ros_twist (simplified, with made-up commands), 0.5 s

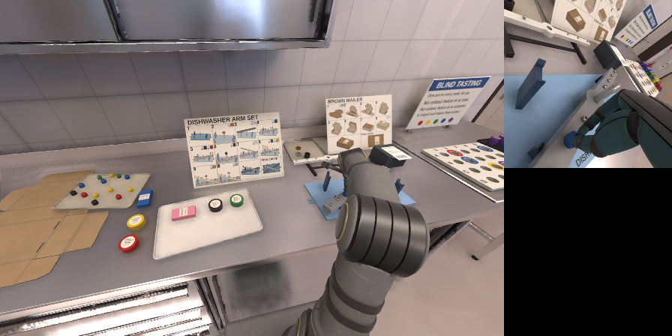R 443 -311 82, 1 -1 -100, 45 -89 1, 0, tips 13 32 105, 14 46 105, 5 37 62. Base. Camera 24 141 566, 78 -16 -61, -20 -98 0

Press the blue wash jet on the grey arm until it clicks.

twist: {linear: {x: -0.001, y: 0.001, z: -0.024}, angular: {x: 0.00, y: 0.00, z: 0.00}}
gripper: {position: 0.000}
thumb: {thumb_x: 0.000, thumb_y: 0.000, thumb_z: 0.000}
index: {index_x: 0.000, index_y: 0.000, index_z: 0.000}
middle: {middle_x: 0.000, middle_y: 0.000, middle_z: 0.000}
cmd_vel: {linear: {x: 0.000, y: 0.000}, angular: {z: 0.000}}
